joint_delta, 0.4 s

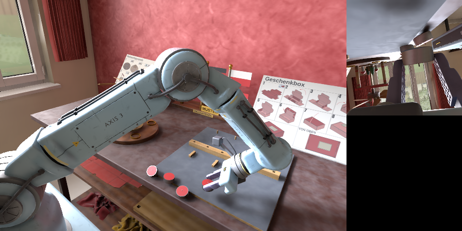R joints 34 53 -7 85 -7 108 -17, 475 -235 63, -25 71 -66, -94 -33 0, 37. Torso joints 453. Base. Camera -8 -452 500, 73 55 -41, 61 -79 3

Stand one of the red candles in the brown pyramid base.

R380445460574671364648497 T499 B500500500
